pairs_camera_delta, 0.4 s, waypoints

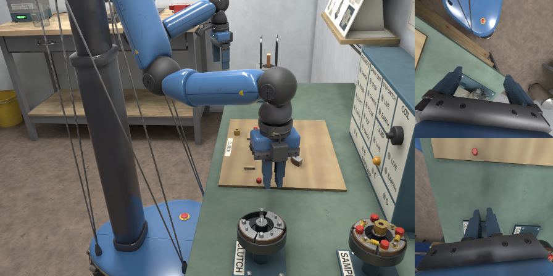R 145 95 816, 5 88 48, 99 -9 7, 16. L 54 -299 1444, 5 87 49, -30 -45 84, 94. Base. Camera 593, -5 -87 -48

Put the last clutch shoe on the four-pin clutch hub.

R: position x=+71 y=-50 z=+139 rotation rx=+0.7 ry=+5.3 rz=+2.7 | L: position x=+0 y=+0 z=+0 | base forward=+0 left=+0 turn_left=+0.0
